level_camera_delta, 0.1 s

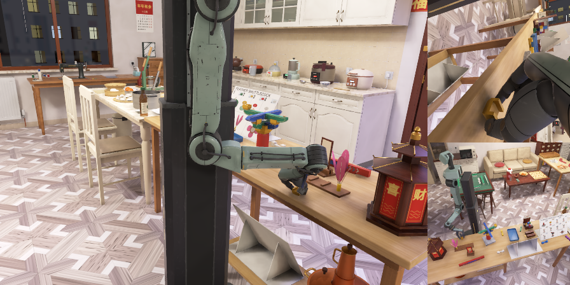R 330 533 1097, 45 79 42, -68 -1 74, 16, tips 19 32 149, 20 80 150, 8 53 89, -14 48 79. Base. Camera 556, 1 31 95, 100 -2 0

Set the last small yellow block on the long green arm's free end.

R500500500500500500485t501505499i501494499m500500500r500500499 B500500500
